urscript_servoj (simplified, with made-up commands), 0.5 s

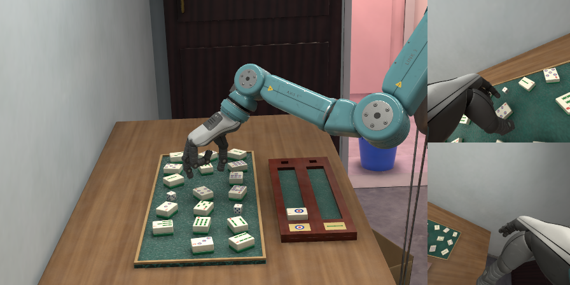R joints 124 -2 -59 66 68 -114 61, 470 24 1391, 0 0 -100, 100 0 0, 96, tips 15 -12 123, 21 106 124, 4 106 125. L joints 27 28 -17 91 5 -79 64, 554 354 871, 11 -12 -99, -70 -71 1, 38, tips 15 -10 124, 15 -82 126, 6 -43 74. Torso joints 357. Base. Camera 33 1584 1424, 35 -87 -35, -93 -36 -5
right: servoj([2.1612, -0.0388, -1.0350, 1.1490, 1.1881, -1.9896, 1.0648])
right: rq_move(0)
right: set_thumb([0.015, -0.012, 0.123])
right: set_index([0.021, 0.106, 0.124])
right: set_middle([0.004, 0.106, 0.125])
left: servoj([0.4727, 0.4847, -0.2943, 1.5899, 0.0813, -1.3788, 1.1114])
left: rq_move(155)
left: set_thumb([0.015, -0.010, 0.124])
left: set_index([0.015, -0.082, 0.126])
left: set_middle([0.006, -0.043, 0.074])
set_torso([0.357])
set_base([0.000, 0.000, 0.0000])

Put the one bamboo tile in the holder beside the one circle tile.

left: servoj([0.7835, 0.2534, -0.3533, 1.0675, -0.1090, -1.2488, 1.2666])
left: rq_move(156)
left: set_middle([0.006, -0.044, 0.073])
